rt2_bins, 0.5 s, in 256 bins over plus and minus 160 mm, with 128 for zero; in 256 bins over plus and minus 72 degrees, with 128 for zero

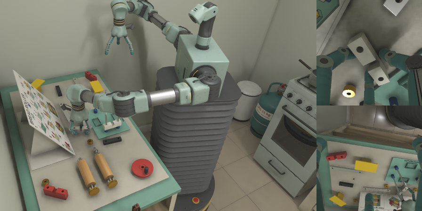R 399 -299 1099, 0 0 -100, 0 100 0, 142, tips 0 -82 147, 71 41 147, -71 41 147. L 611 85 845, 0 0 -100, -3 -100 0, 42, tips 0 27 147, 26 -15 148, -26 -15 148. Base. Camera 480 1108 1847, -19 -75 -63, -98 17 9

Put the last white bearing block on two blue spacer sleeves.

0 128 128 128 128 128 128 0 128 128 128 128 128 128 128 128 128 128 128 128 128 128 128 234 128 119 125 120 135 126 138 134 125 128 128 128
